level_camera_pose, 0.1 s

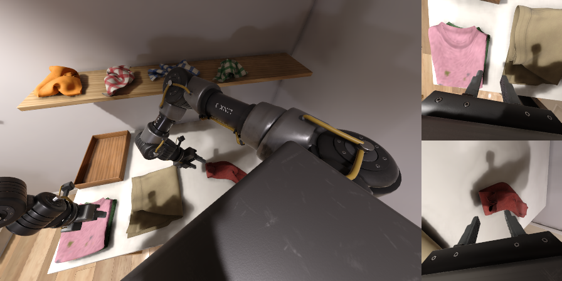R -60 633 344, 60 79 10, 78 -61 13, 54. L -429 588 102, -2 99 14, 99 0 15, 40. Base. Head -38 52. Camera 1522, 0 79 62, 100 0 0
R485658336560579510578439513054 L393647275498599514599500515040 B500500500 E500500

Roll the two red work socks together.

R487660336563577510576437513054
